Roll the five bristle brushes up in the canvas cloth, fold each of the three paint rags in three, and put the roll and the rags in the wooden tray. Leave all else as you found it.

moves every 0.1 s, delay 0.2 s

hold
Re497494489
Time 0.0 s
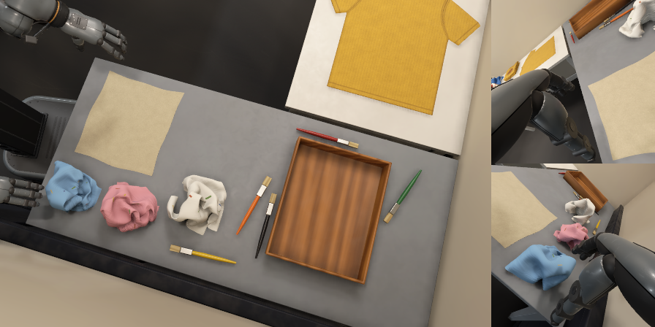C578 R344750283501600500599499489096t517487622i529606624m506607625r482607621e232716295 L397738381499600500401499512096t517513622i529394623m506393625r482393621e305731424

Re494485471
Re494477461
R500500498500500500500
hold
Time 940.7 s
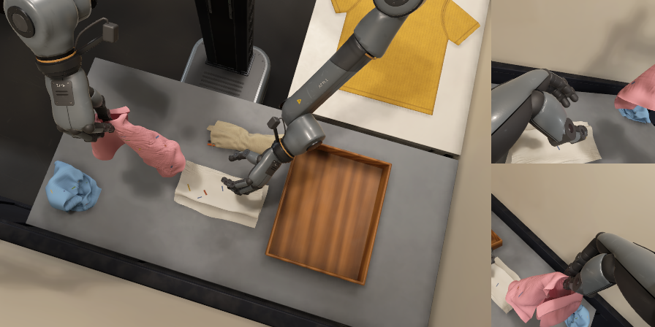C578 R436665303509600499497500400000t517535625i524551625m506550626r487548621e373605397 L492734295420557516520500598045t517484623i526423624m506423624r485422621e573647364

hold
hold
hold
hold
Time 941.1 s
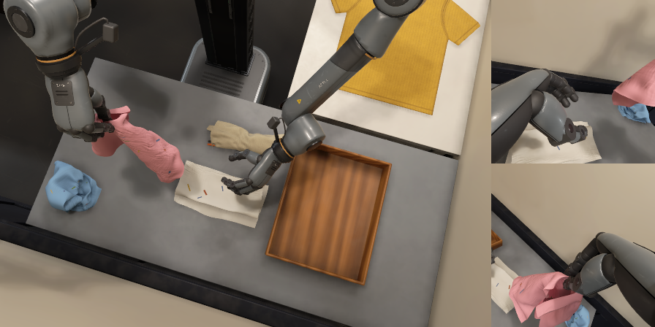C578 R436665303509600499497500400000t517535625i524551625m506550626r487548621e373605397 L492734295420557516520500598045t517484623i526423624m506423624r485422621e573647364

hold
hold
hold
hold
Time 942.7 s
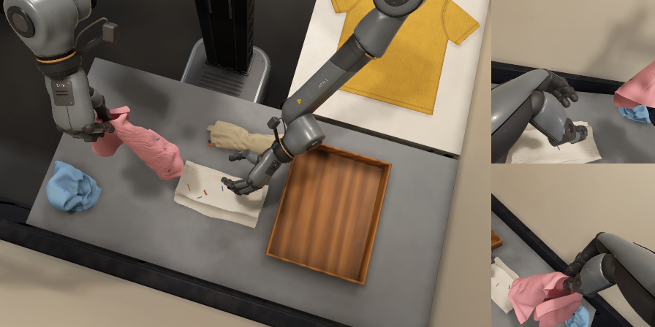C578 R436665303509600499497500400000t517535625i524551625m506550626r487548621e373605397 L492734295420557516520500598045t517484623i526423624m506423624r485422621e573647364

hold
hold
hold
L496502497501501503500t500501500i500499500m500499500r500499500
L490505494502502506500t500503500i500497500m500497500r500498500
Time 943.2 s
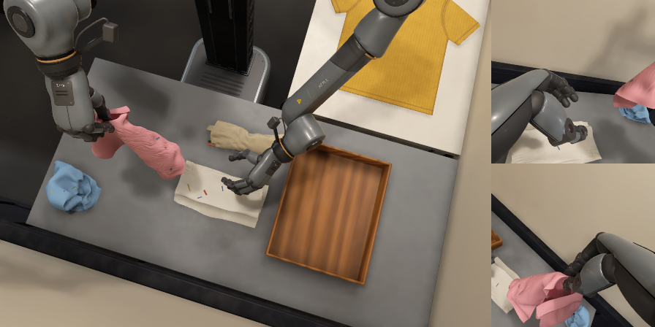C578 R436665303509600499497500400000t517535625i524551625m506550626r487548621e373605397 L492734295420557516520500598045t517484623i526423624m506423624r485422621e573647364

L484508490503503510500
L479510487504504513500
L476511485504504514500
L475512485504504514500
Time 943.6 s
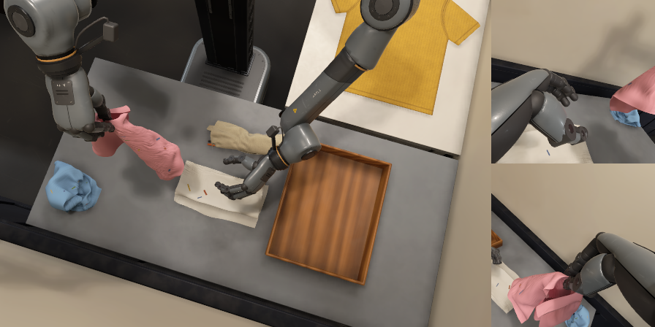C578 R436665303509600499497499400000t517535625i524551625m506550626r487548621e373605397 L486736292414547521523499597050t517486623i527420624m506420624r484420621e569651359

L476512486504504515500
R500499501 L475512486505504515500
L475512486505504515500
L476512486504504514500
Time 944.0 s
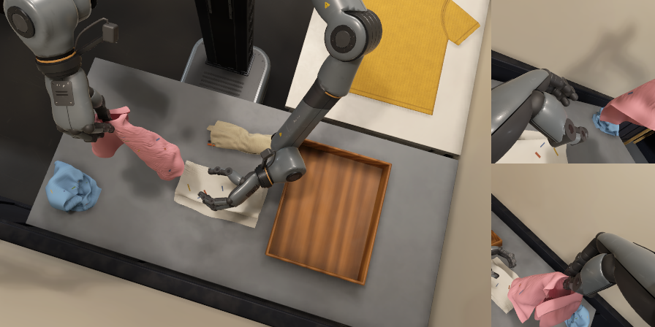C578 R436665303509600499497500400000t517535625i524551625m506550626r487548621e373605397 L477740286409529529530499595050t517487623i527420624m506420624r484420621e555665351

L475510491503503511500
L474508497502502507500
L476506503501500504500
L478504507
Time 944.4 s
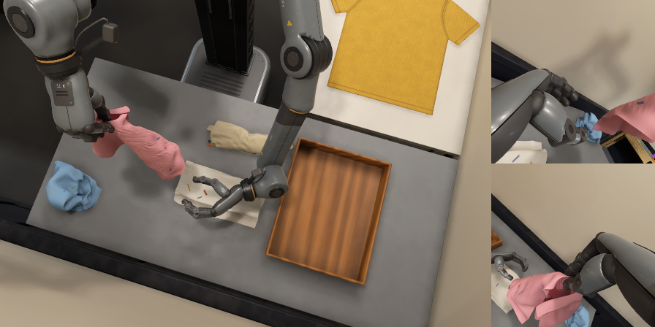C578 R436665303509600499497500400000t517535625i524551625m506550626r487548621e373605397 L464745281407506537537499593050t517487623i527420624m506420624r484420621e535684350

L483503506
L489502504e496497497
L494501502e498497497
hold
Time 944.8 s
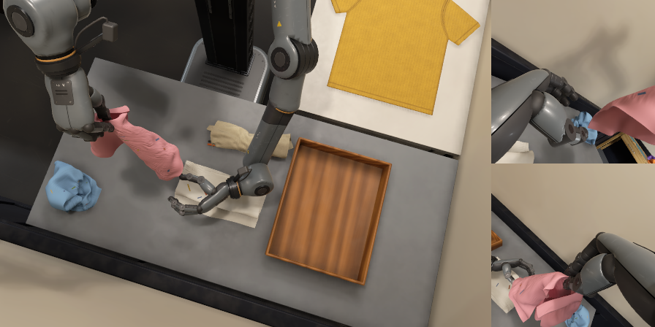C578 R436665303509600499497500400000t517535625i524551625m506550626r487548621e373605397 L455747284407503537537500593050t517487623i527420624m506420624r484420621e528688351

L500500500
hold
hold
hold
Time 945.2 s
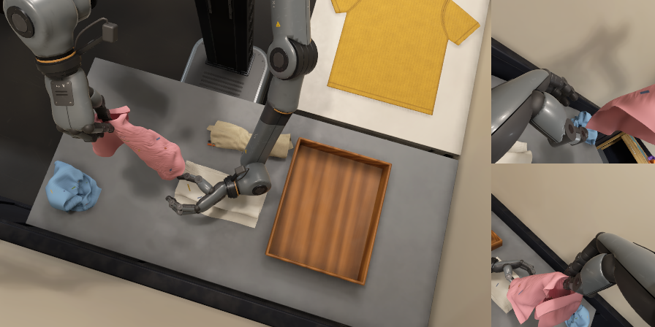C578 R436665303509600499497500400000t517535625i524551625m506550626r487548621e373605397 L454747284407503536536500593050t517487623i527420624m506420624r484420621e527687351

hold
hold
hold
hold
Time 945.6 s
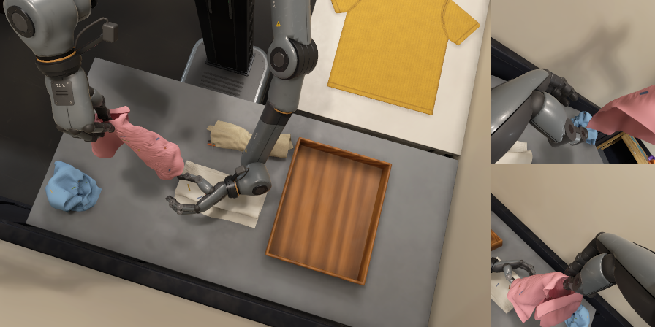C578 R436665303509600499497500400000t517535625i524551625m506550626r487548621e373605397 L454747284407503536536500593050t517487623i527420624m506420624r484420621e528687351

hold
hold
hold
hold
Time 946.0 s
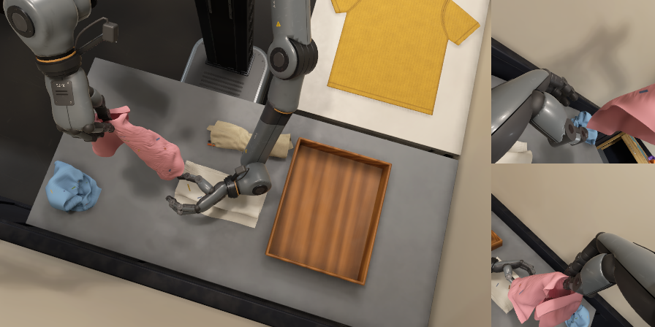C578 R436665303509600499497500400000t517535625i524551625m506550626r487548621e373605397 L454747284407503536536500593050t517487623i527420624m506420624r484420621e528687351

hold
hold
hold
hold
hold
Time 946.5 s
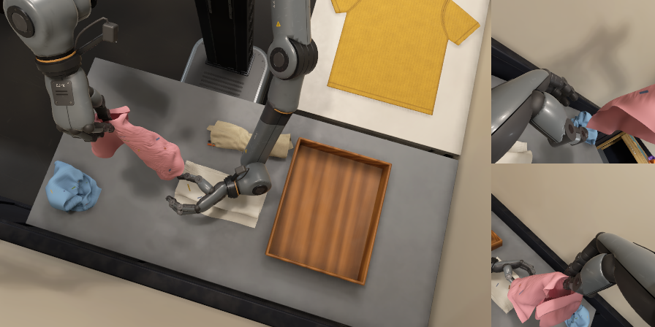C578 R436665303509600499497500400000t517535625i524551625m506550626r487548621e373605397 L454747284407503536536500593050t517487623i527420624m506420624r484420621e528687351

hold
L498499504t500498500r500502500
L494498508t500493500i500503500m500501500
L490497511t500498500i500502500
L487497513t500496500i500502500
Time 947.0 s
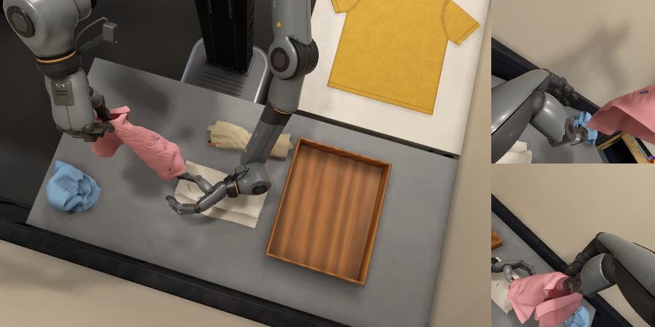C578 R436665303509600499497500400000t517535625i524551625m506550626r487548621e373605397 L454747285407503536536500593050t517486623i527420624m506420624r484420621e528687350

L484498513t500502500m500502500
L484499510
L487500507
L491501505
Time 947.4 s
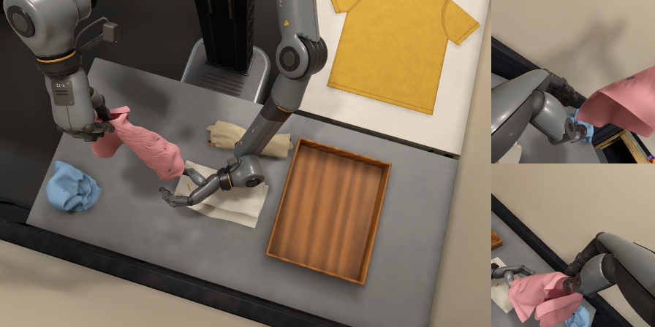C578 R436665303509600499497500400000t517535625i524551625m506550626r487548621e373605397 L450746289407504536536500593045t517482623i526422624m506421624r485422621e532684349

L495501502
L498500501
hold
hold
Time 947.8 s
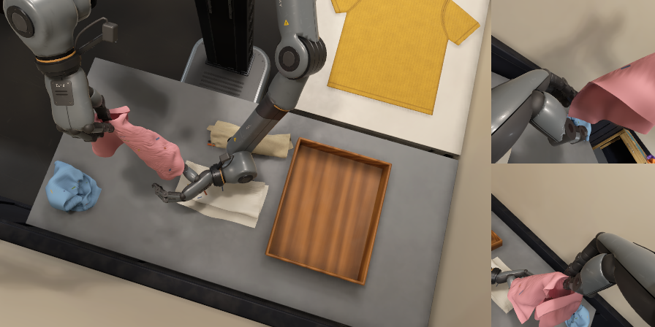C578 R436665303509600499497500400000t517535625i524551625m506550626r487548621e373605397 L444746292407503536536500593046t517484623i526422624m506422624r485422621e532684349

hold
hold
hold
hold
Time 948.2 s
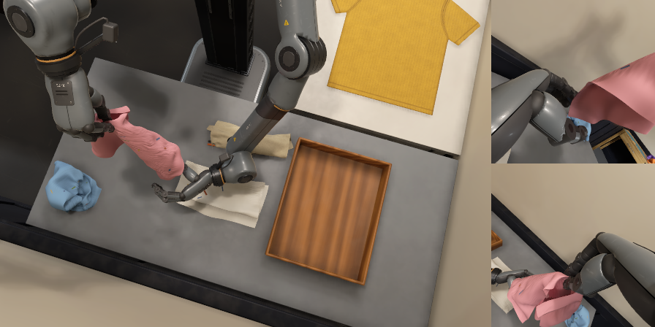C578 R436665303509600499497500400000t517535625i524551625m506550626r487548621e373605397 L444746292407503536536500593046t517484623i526422624m506422624r485422621e532684349

Lr500501500
Lt500495500i500505500m500504500r500505500
hold
Li500505500m500504500r500506500
Lt500497500i500504500m500504500r501506500
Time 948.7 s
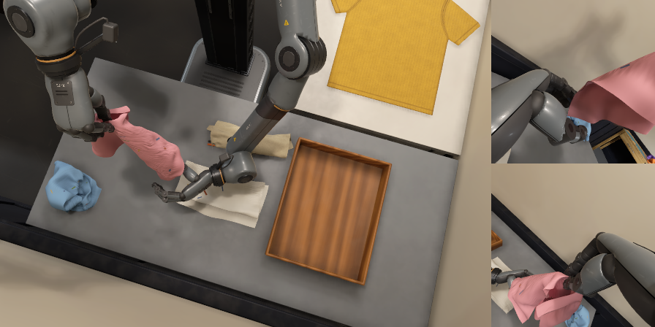C578 R436665303509600499497500400000t517535625i524551625m506550626r487548621e373605397 L444746292407503536536500593041t517482623i526425624m506424624r485425621e532684349

Lt500497500i500504500m500504500r501506500
Lt500497500i500504500m500504500r501506500
Lt500497500i500504500m500504500r501506500
Lt500497500i500504500m500504500r501506500
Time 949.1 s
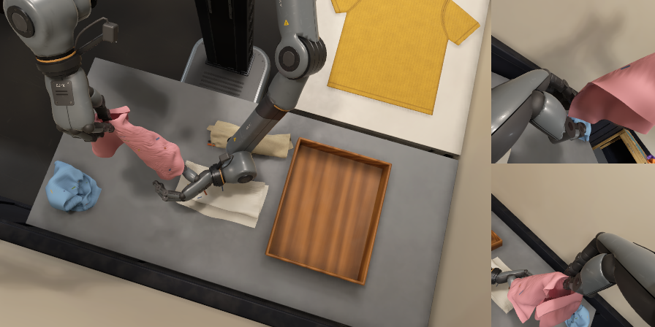C578 R436665303509600499497500400000t517535625i524551625m506550626r487548621e373605397 L444746292407503536536500593032t517478623i526430624m506429624r486432621e532684349

Lt500496500i500504500m500504500r501506500
Li500504500m500504500r501506500
Lt500496500i500504500m500504500r501506499
Lt500496500i500504500m500504500r501506499
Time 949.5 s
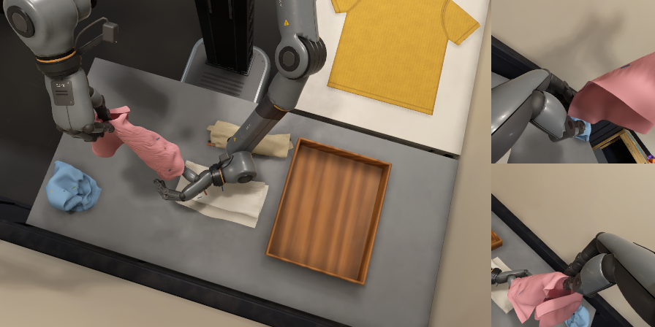C578 R436665303509600499497500400000t517535625i524551625m506550626r487548621e373605397 L444746292407503536536500593023t517474623i525435624m506434624r486439621e532684349

Lt500496500i500504500m500504500r501506500
Lt500496500i500505500m500504500
Lt500496500i500505500m500504500
Lt500496500i500505500m500504500
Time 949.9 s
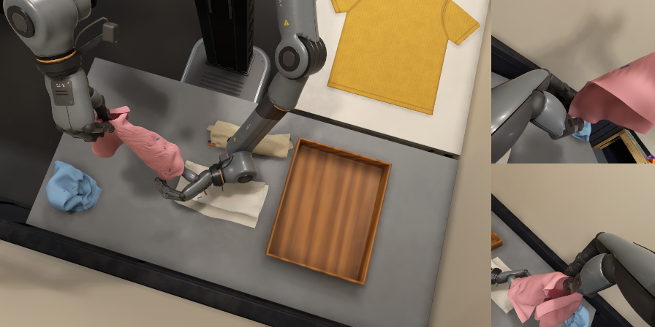C578 R436665303509600499497500400000t517535625i524551625m506550626r487548621e373605397 L444746292407503536536500593014t517470623i525440625m506439624r487447621e532684349

Lt500496500i500505500m500504500
Lt500496500i500505500m500504500
Lt500496500m500504500
Lt500496500i500505499m500504500r500503500
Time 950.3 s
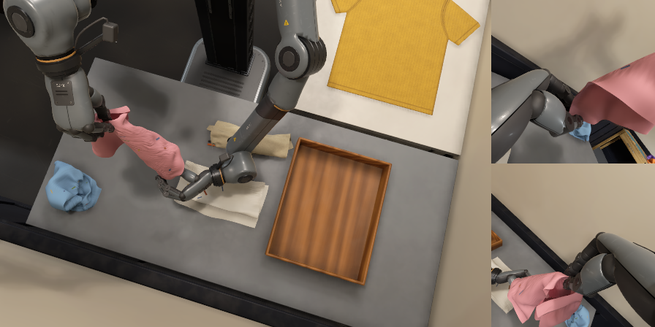C578 R436665303509600499497500400000t517535625i524551625m506550626r487548621e373605397 L444746292407503536536500593005t517466623i524445625m506443624r487448621e532684349

Lt500495500i500505499m500504500r500504500
Lt500494500m500504500
Lt500493499m500505500
Lt501491497i500506498m500501499
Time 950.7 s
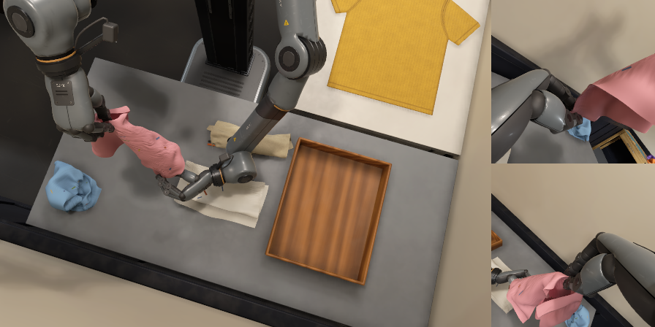C578 R436665303509600499497500400000t517535625i524551625m506550626r487548621e373605397 L444746292407503536536500593000t517463624i524448625m506449624r487451621e532684349

Lt502481493i499513495m500504497
Lt503472488i499518492m500507496
Lt504471487i498519491
hold
hold
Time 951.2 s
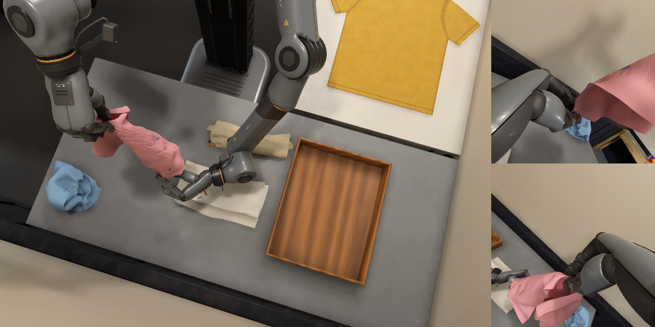C578 R436665303509600499497500400000t517535625i524551625m506550626r487548621e373605397 L444746292407503536536500593000t515460624i524448625m506451624r487452621e532684349

Li499518492
hold
hold
hold
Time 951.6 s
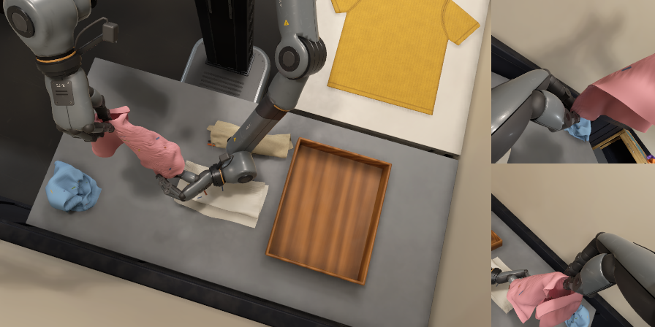C578 R436665303509600499497500400000t517535625i524551625m506550626r487548621e373605397 L444746292407503536536500593000t514459623i524449625m506451624r487452621e532684349

hold
hold
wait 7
Le504507505
Le507512509
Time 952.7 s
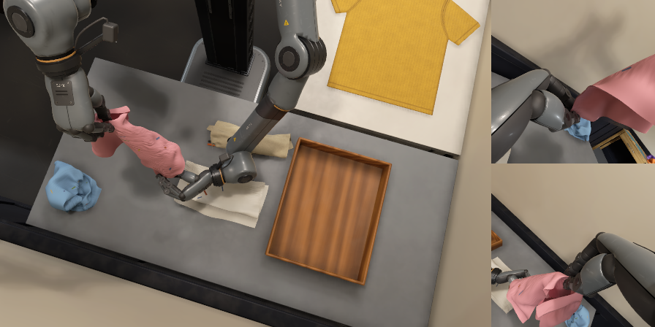C578 R436665303509600499497500400000t517535625i524551625m506550626r487548621e373605397 L444746292407503536536500593000t514459623i524450625m506451624r487452621e532684349

Le507512509
R499500501 L502497500498500499500e510506506
R495501501 L503492500497499497500e517497503
R491502501500500499500 L506483498494497494500e527487501
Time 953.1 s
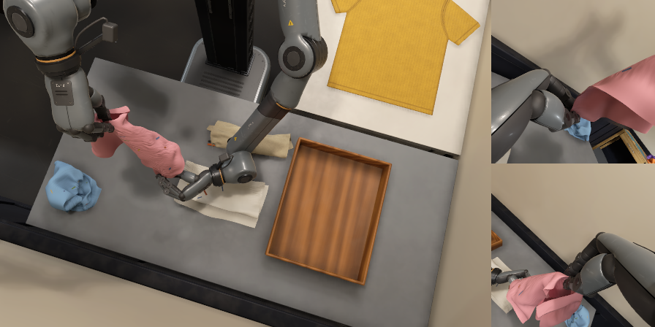C578 R436665303509600499497500400000t517535625i524551625m506550626r487548621e373604397 L444746292407504536536500593000t514459623i524450625m506451624r487452621e534688352

R487503502 L509476498491496491500e535480501
R484504503500500498500 L510472499489496489500e537478504
R484504503 L510470499489496488500
R484504502500500498500 L510470498489496488500
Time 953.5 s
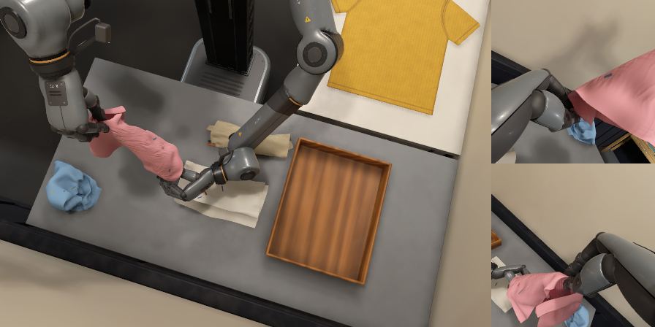C578 R433665303510600499497500400000t517535625i524550625m506550626r487548621e370605399 L446741291406512533534504594000t514459623i524450625m506451624r487452621e545683353

R484505502 L510471499489497488500
R484505502500500499500 L509472499489497489500
R485506502500500498500 L507473499488496489500
R486508502500501498500 L506475500488495489500
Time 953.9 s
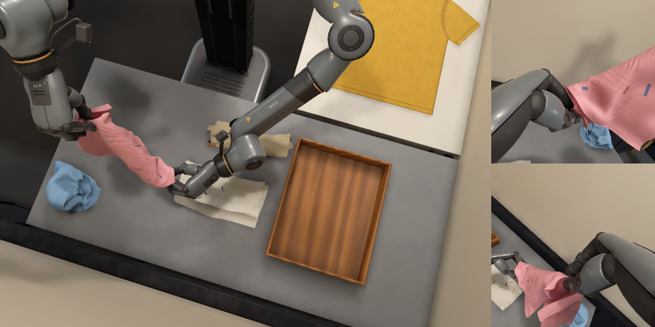C578 R426668304513599499497500400000t517535625i524550625m506550626r487548621e366607402 L451728290410537522529515594000t514459623i524450625m506451624r487452621e559675357

R487510502500502498500 L507476500488495489500
R488511502500503498500 L508477499488495490500
R488511501 L508477498488495490500
R488511501500502499500 L508478498489494490500
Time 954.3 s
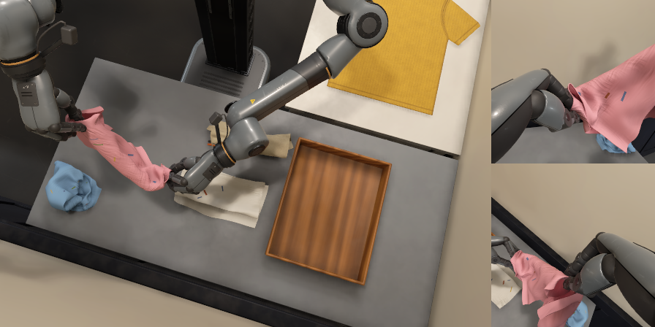C578 R420670305515599499496500400000t517535625i524550625m506550626r487548621e362610405 L454718289416553510527526593000t514459623i524450625m506450624r487452621e566683368

R488512501500503498500 L507478499489494490500
R488512502500503498500 L507479499488495489500
R488511502500502498500e496503505 L507479499488495489500
R489512501500502498500e496503504 L506479500488495490500
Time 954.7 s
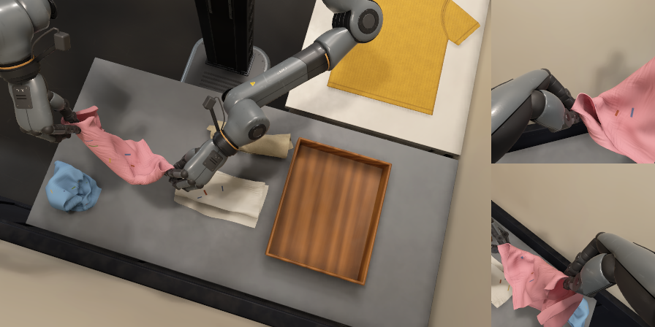C578 R414676305518598499492500400000t517535625i524550625m506550626r487548621e359613407 L459708288427567490524539589000t514459623i524450625m506450624r487452621e566691375

R491513500500502498500e496505502 L504479501488495490500
R492516500499503497500 L503479500488495490500
R494518499499503497500 L502480501487495491500
R495519499500503497500 L501479501487495491500
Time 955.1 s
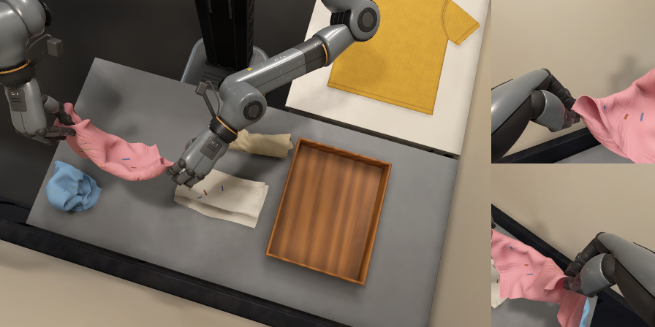C578 R410681306521598498489500401000t517535625i524550625m506550626r487548621e357614408 L462700287438574474525549583000t514458623i524450625m506450624r487452621e565693377

R496518498499503497500 L501480501487495491500
R496519499499503497500 L501480501487495490500
R496519499500503496500 L501481502487496490500t506475489
R497518498499503496500 L500482502488497490500
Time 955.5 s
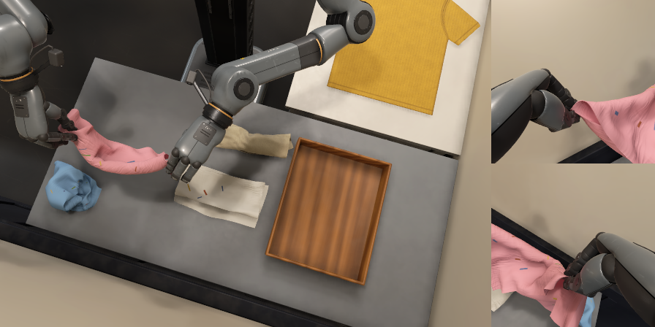C578 R408689305525597496484500401000t516535625i524550625m506550626r487548621e355619408 L464690286454575453527562574000t514458623i524450625m506450624r487452621e563695377

R497517498499502497500 L498484501489499490500
R498516498499502497500 L496485502491502488500
R499515497499503497500e499509497 L494486502492505487500
R500515498499503497500e499509497 L494488502493506486500
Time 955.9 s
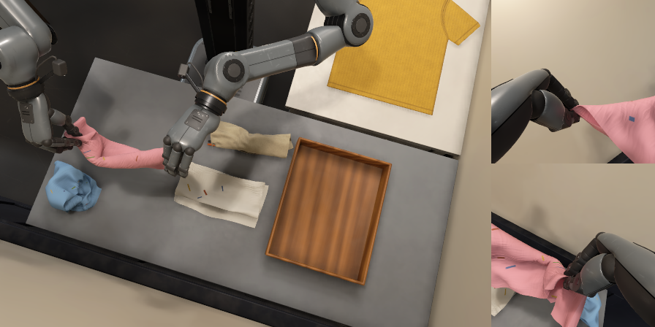C578 R407697304530595494480500402000t516535625i524550625m506550626r487548621e354624407 L465682286467572439533569564000t514458623i524449625m506450625r487452621e562694374

R501515498499503497500 L494488502494506486500
R500516498499503497500 L493488503494506486500
R499515497499503497500 L492488503494507486500
R500514498499503497500 L493489503493507486500
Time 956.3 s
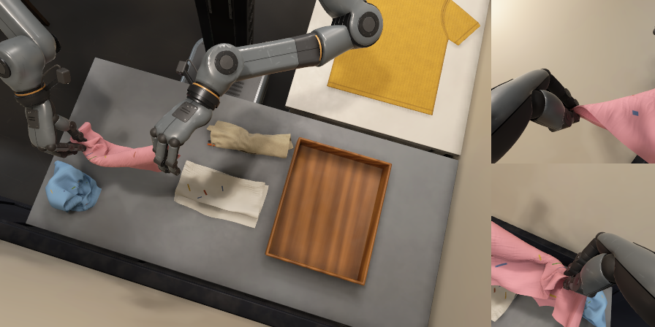C578 R407704303535593491476500403000t516535625i524550625m506550626r487548621e353629406 L462676287478570432553567552000t514458623i524449625m506450625r487452621e564685368

R501513498499502497500 L494490503492507487500
R501510498499502497500 L494493503491507488500
R502507498 L495496503491508490500
R502506498500501498500 L496498503490509491500
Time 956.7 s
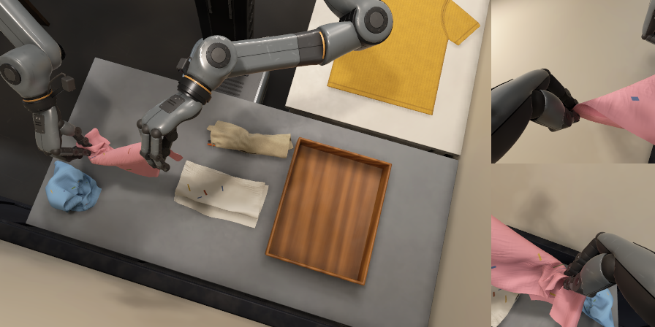C578 R407710301538592488472500404000t516535625i524550625m506550626r487548621e352635405 L459671288485566426571559538000t514457623i524449625m506450625r487452621e566675363

R502505498499501498500 L497499502489509491500
R502505499499502499500 L497500502489508491500
R502505499500502499500 L496500502489508490500
R501505498500501499500 L496499502489509490500
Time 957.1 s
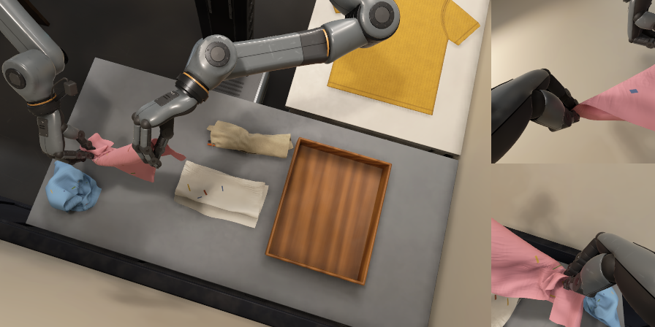C578 R408713300541590487470500405000t516535625i524550625m506550626r487548621e352639404 L457670289485556419583551520000t514457623i524450625m506450625r487452621e567671363

R501506499499501498500 L496499502489509491500
R502505499 L496499502489508491500
R502505498499502499500 L496499502489508491500
R502505498500502498500 L497499502490509491500
